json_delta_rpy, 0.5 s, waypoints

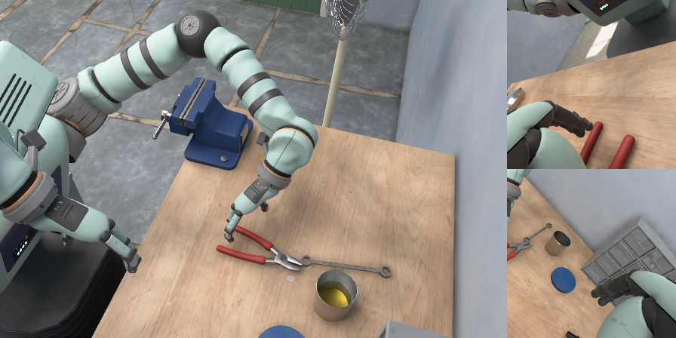R 392 -104 264, 0 0 -100, 100 0 0, 81, tips 13 -10 103, 18 89 104, 3 90 105. L 528 139 45, -1 1 -100, 52 85 0, 81, tips 13 9 103, 18 -86 105, 3 -89 105. Camera 667 -342 813, -17 62 -77, 96 28 2

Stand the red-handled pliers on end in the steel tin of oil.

{"right": {"position": {"x": -0.1, "y": 0.1, "z": 0.1}}, "left": {"position": {"x": 9.1, "y": -28.1, "z": -7.6}, "rotation": {"roll": -0.1, "pitch": -0.3, "yaw": 19.7}, "thumb": {"thumb_x": 0.1, "thumb_y": 0.1, "thumb_z": 0.0}, "index": {"index_x": 0.1, "index_y": -2.6, "index_z": -1.1}, "middle": {"middle_x": 0.1, "middle_y": -0.9, "middle_z": -0.2}}}
